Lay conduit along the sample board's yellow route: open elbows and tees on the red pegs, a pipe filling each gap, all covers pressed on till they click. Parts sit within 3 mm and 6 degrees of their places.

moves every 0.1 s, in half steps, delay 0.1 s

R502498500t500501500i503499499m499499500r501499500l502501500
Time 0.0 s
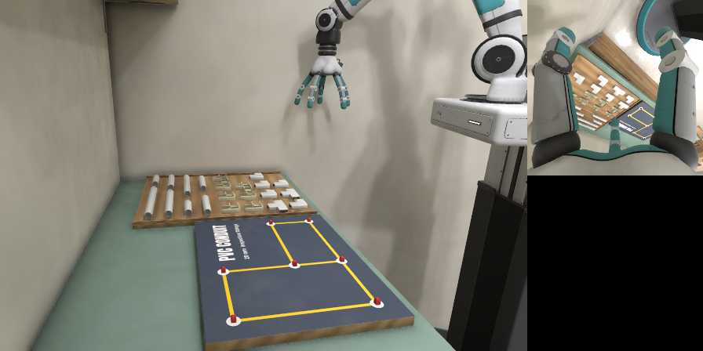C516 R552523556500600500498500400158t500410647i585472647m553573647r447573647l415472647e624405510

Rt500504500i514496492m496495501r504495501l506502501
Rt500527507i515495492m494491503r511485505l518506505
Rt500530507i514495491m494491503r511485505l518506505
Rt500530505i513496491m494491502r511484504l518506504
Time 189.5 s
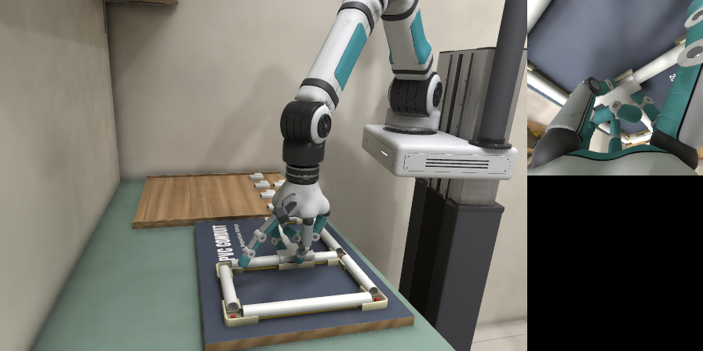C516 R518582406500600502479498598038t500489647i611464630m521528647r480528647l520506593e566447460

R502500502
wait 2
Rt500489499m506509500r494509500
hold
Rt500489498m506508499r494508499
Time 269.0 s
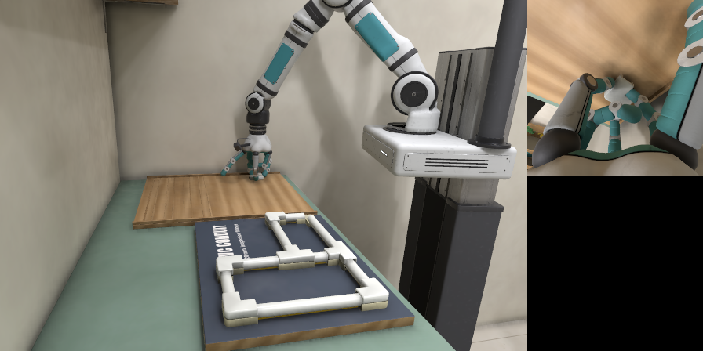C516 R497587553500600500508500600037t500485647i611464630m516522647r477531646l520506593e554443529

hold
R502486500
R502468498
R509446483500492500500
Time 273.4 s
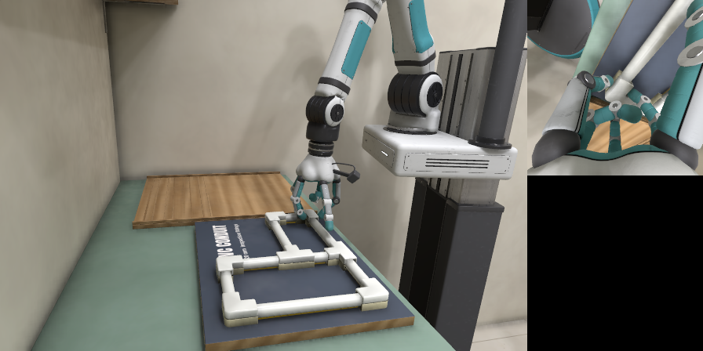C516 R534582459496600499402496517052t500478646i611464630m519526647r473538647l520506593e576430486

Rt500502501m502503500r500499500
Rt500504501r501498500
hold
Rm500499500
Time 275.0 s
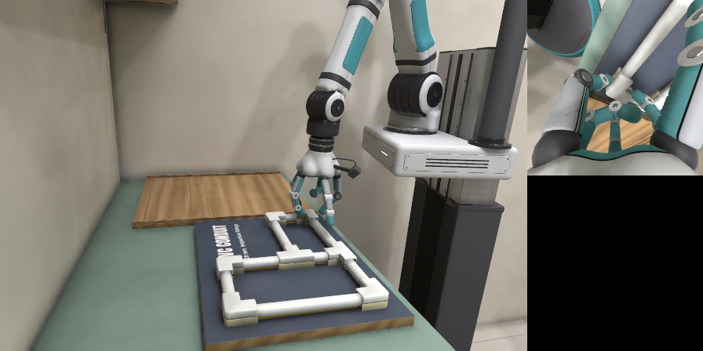C516 R534579459496600499401496513054t500479646i611464630m522530646r472538647l520506593e578428488

R503494512502442498500
R505496512502440498500
R505498512500440498500
R505498512500440498500
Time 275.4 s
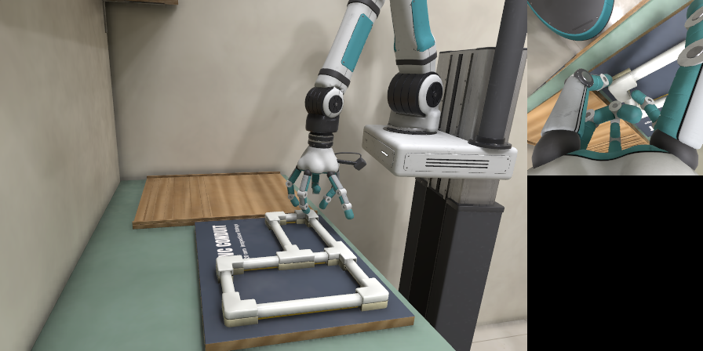C516 R535578462498600499405498469054t500479646i611464630m522530646r472538647l520506593e580428490

R505498512502440498500
R505500512502442500500
R505504510502452500500
R503508508500466498500
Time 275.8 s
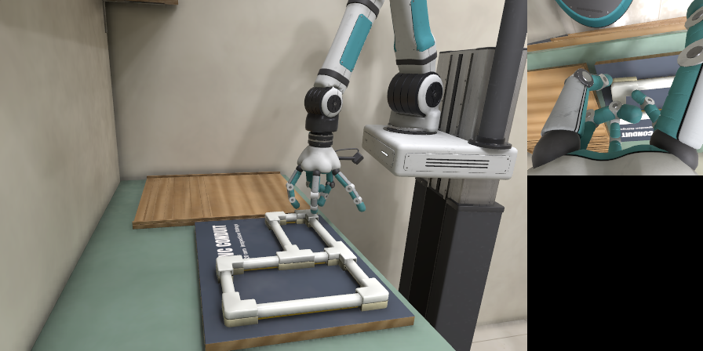C516 R535578464499600500427499431054t500479646i611464630m522530646r472538647l520506593e580427491

R502514504500482498500
R502518502
R504520502m499501501
R506520504m499503502r501503501
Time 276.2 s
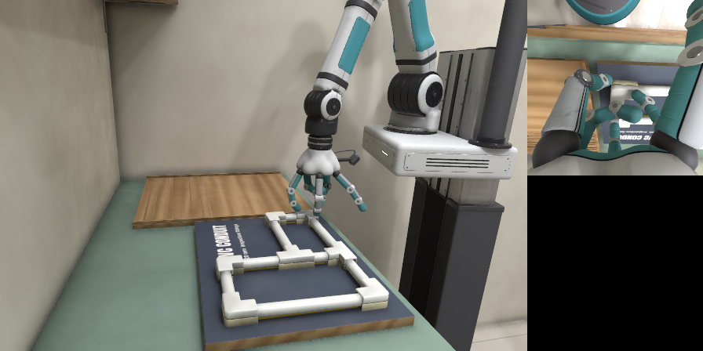C516 R535580464499600499436499423052t500479646i611464630m522528645r472536646l520506593e578428490

R506520504m498504503r501505503
R504516504m496505503r503506503
R504500506m495505503r505506503
R504486504m495506503r505508503
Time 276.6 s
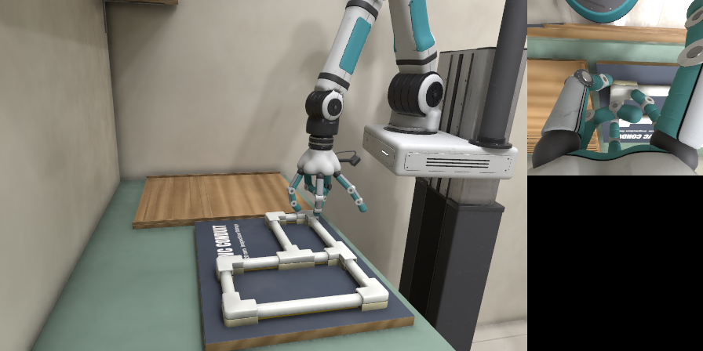C516 R535580464498600498436498423052t500479646i611464630m521528646r472537646l520506593e578428490

R500486502
Rm504497499r497496498
hold
hold
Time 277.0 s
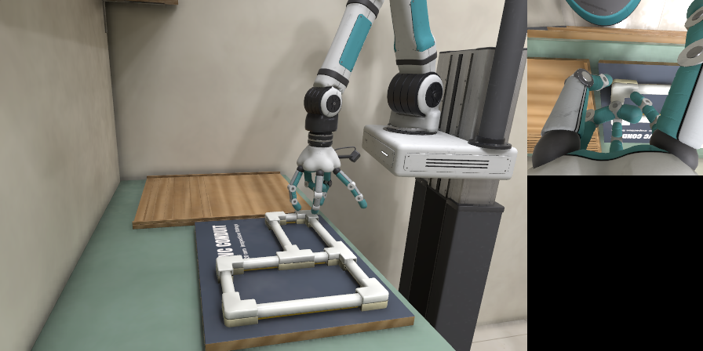C516 R535578464500600500436500423054t500479646i611464630m519531648r475540648l520506593e580427491

R498464500
R492430495
R486424493
R481432489
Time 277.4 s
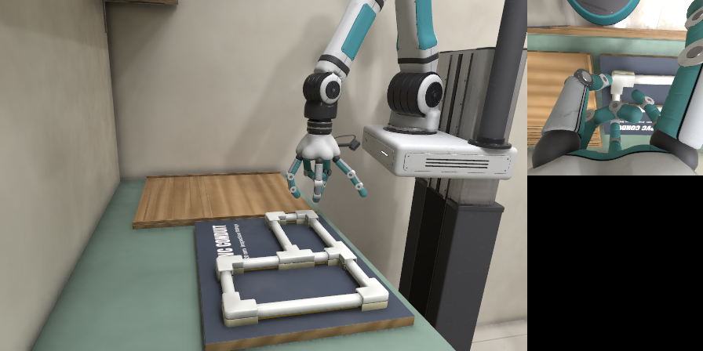C516 R534568464500600500436500423053t500479646i611464630m522529647r473538646l520506593e586425495

R475422486
R475408488500500500500
R481414491
R486432493
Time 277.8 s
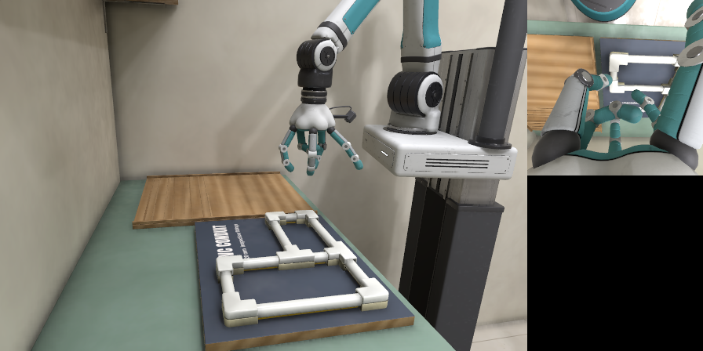C516 R529550461500600500436500423053t500479646i611464630m522529647r473538646l520506593e595423500

R490460495
R494482498
hold
R502498502
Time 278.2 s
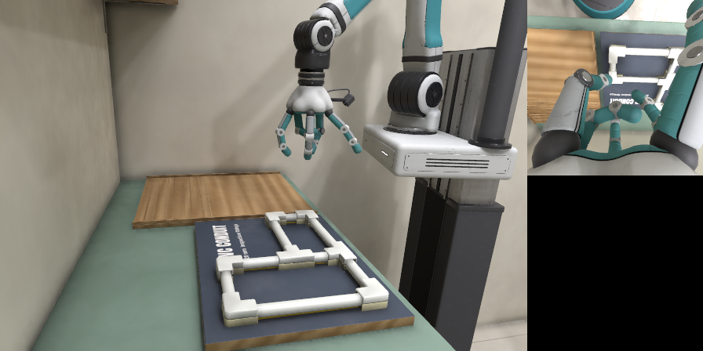C516 R527543459500600500436500423053t500479646i611464630m522529647r473538646l520506593e599422502

hold
hold
hold
hold
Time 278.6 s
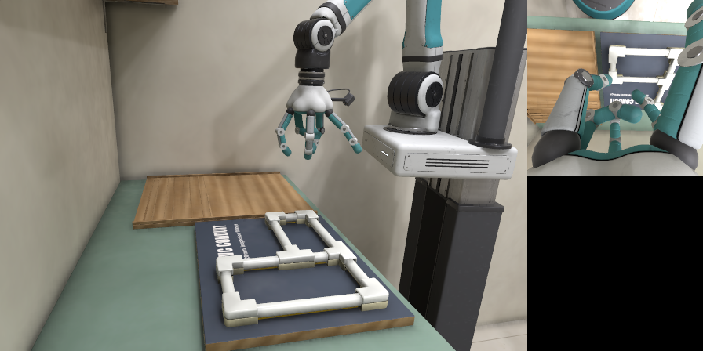C516 R527543459500600500436500423053t500479646i611464630m522529647r473538646l520506593e599422503

hold
hold
hold
hold
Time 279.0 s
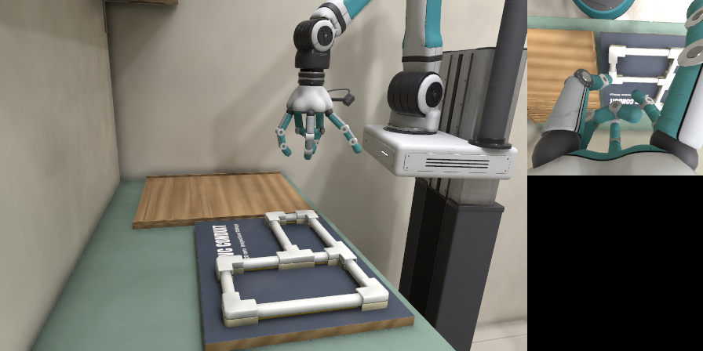C516 R527543459500600500436500423053t500479646i611464630m522529647r473538646l520506593e599422503

hold
hold
hold
hold
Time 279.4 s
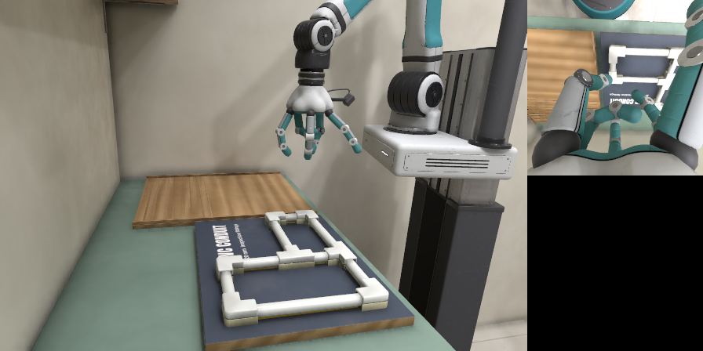C516 R527543459500600500436500423053t500479646i611464630m522529647r473538646l520506593e599422502

done
